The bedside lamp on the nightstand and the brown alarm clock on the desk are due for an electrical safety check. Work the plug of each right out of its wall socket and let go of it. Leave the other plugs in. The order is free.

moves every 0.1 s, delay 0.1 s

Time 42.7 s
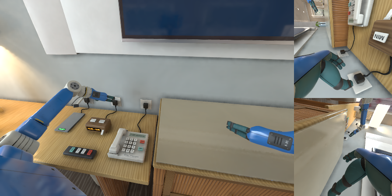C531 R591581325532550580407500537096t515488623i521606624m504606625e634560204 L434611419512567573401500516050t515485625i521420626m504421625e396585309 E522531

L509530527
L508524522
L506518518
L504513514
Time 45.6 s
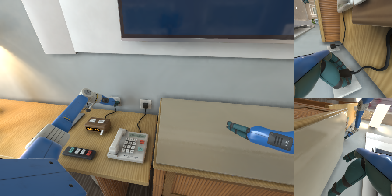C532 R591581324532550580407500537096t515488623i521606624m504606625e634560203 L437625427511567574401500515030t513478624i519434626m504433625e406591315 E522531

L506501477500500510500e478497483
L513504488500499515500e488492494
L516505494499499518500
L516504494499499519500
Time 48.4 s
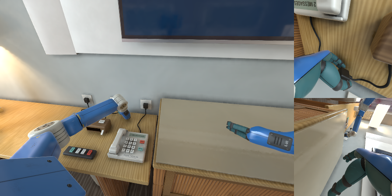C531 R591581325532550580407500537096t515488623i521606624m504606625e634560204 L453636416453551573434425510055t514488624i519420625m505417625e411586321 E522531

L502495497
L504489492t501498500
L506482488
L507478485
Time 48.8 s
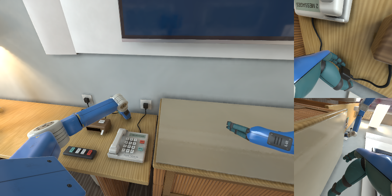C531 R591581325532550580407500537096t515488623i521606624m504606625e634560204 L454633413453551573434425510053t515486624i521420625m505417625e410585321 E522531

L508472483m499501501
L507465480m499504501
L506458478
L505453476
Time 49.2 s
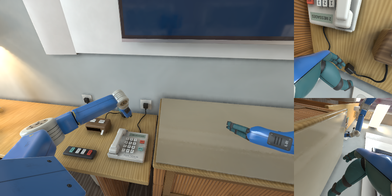C531 R591581325532550580407500537096t515488623i521606624m504606625e634560204 L457622407454551573434425510051t515486624i521420625m504419626e406580320 E522531

L505454477
L505458479
L504467483
L502475488
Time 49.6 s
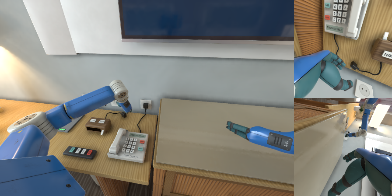C531 R591581325532550580407500537096t515488623i521606624m504606625e634560205 L459603398454550573434425510051t515486624i521420625m504421626e403573320 E522531

L502484492
hold
L500497498
hold
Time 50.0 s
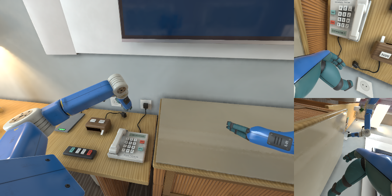C531 R591581325532550580407500537096t515488623i521606624m504606625e634560204 L460600396453551573434425510051t515486624i521420625m504421626e403571321 E522531

hold
hold
hold
hold
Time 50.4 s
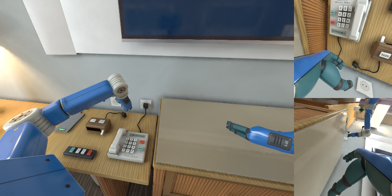C531 R591581325532550580407500537096t515488623i521606624m504606625e634560204 L460600396453551572434425510051t515486624i521420625m504421626e403571321 E522531

hold
hold
hold
hold
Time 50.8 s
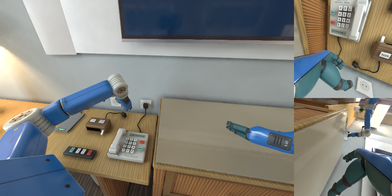C531 R591581325532550580407500537096t515488623i521606624m504606625e634560204 L460600396453551572434425510051t515486624i521420625m504421626e403571320 E522531

done
